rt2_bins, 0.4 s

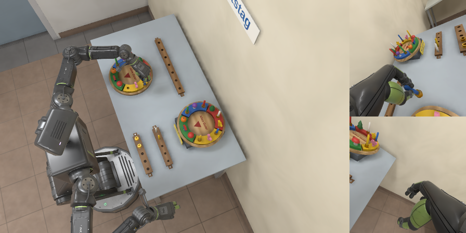R 351 -431 234, 5 -1 -100, 99 -15 5, 60, tips 15 9 125, 24 84 126, 6 84 125, -10 40 66, -21 39 60. L 489 313 184, 1 -7 -100, -61 79 -6, 2, tips 15 -37 124, 24 -53 125, 6 -55 125, -10 -43 55, -22 -42 50. Base. Camera 347 -509 1712, 14 33 -93, 93 -37 1

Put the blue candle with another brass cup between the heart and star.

0 128 129 128 128 128 128 94 128 128 128 128 128 128 128 128 128 128 128 128 128 128 128 131 176 103 129 129 128 255 128 128 128 128 128 128 128 128 128 128 128 128 128 128 128 128 128 128
